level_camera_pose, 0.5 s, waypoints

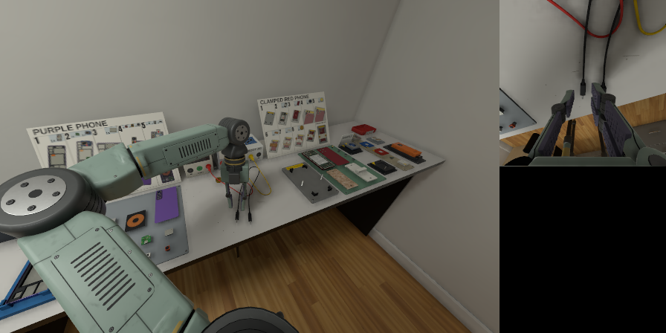R -44 441 377, 0 98 -21, 100 0 0, 29. Base. Camera 1320, 0 61 80, 100 0 0
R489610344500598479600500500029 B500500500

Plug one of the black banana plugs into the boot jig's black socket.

R489619344499598479600500497022
